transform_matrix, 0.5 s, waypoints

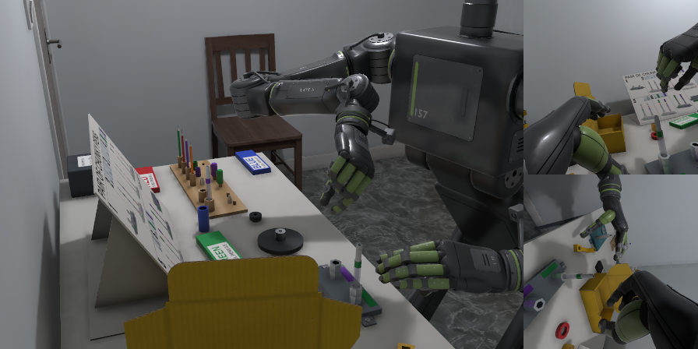R 399 25 179, 63 -8 -77, 21 97 7, 12, tips 15 28 125, 15 65 126, 6 44 74, -10 40 66, -22 39 60. L 397 201 122, 42 -67 -61, -74 14 -66, 96, tips 15 12 123, 21 -106 124, 4 -106 125, -13 -107 122, -28 -104 102. Base. Camera 967 656 600, -51 -76 -40, -83 56 -1
right matrix: -0.747 0.214 0.629 0.399 0.212 0.974 -0.080 0.025 -0.630 0.074 -0.773 0.179; gripper: 0.012; thumb: 0.015 0.028 0.125; index: 0.015 0.065 0.126; middle: 0.006 0.044 0.074; ring: -0.010 0.040 0.066; little: -0.022 0.039 0.060
left matrix: -0.524 -0.742 0.418 0.397 -0.728 0.136 -0.672 0.201 0.442 -0.656 -0.612 0.122; gripper: 0.096; thumb: 0.015 0.012 0.123; index: 0.021 -0.106 0.124; middle: 0.004 -0.106 0.125; ring: -0.013 -0.107 0.122; little: -0.028 -0.104 0.102
base: 0.000 0.000 0.000

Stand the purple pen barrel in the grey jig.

right matrix: -0.742 0.212 0.637 0.415 0.187 0.976 -0.107 -0.172 -0.644 0.040 -0.764 0.187; index: 0.015 0.065 0.125; little: -0.021 0.039 0.060
left matrix: -0.524 -0.743 0.418 0.396 -0.728 0.136 -0.672 0.200 0.442 -0.656 -0.612 0.122
